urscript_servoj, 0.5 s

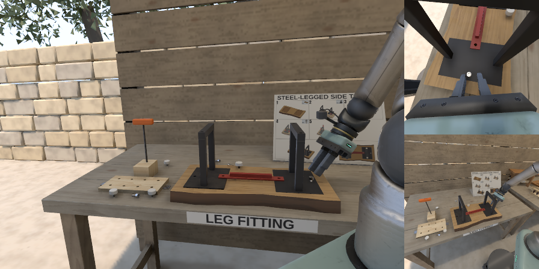R joints 74 41 29 112 18 47 -128, 397 -258 66, 25 51 -82, 90 -43 1, 26. Torso joints 509. Camera -85 379 355, 86 -45 -22, -47 -88 -4
servoj([1.2869, 0.7162, 0.5007, 1.9481, 0.3153, 0.8157, -2.2305])
rq_move(195)
set_torso([0.509])

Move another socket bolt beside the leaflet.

servoj([1.0282, 0.7079, 0.3626, 1.6537, 0.1751, 0.9037, -1.9084])
rq_move(186)
